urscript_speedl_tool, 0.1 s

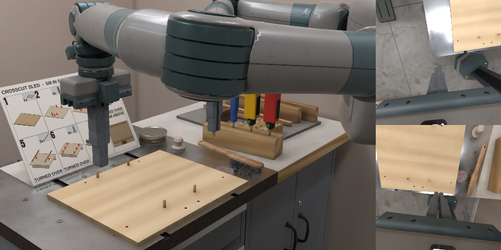R 75 429 1250, 1 100 1, 70 -1 72, 6. L -164 367 867, 0 100 0, 66 0 75, 0. Base. Camera 624, 0 32 95, 100 -1 0

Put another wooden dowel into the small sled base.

speedl(in_tool([-0.069, -0.186, 0.197, 0.00, 0.00, 0.00]), a=5) # right
rq_move(255) # right
speedl(in_tool([0.000, 0.000, 0.000, 0.00, 0.00, 0.00]), a=5) # left
rq_move(255) # left
set_base([0.000, 0.000, 0.00])
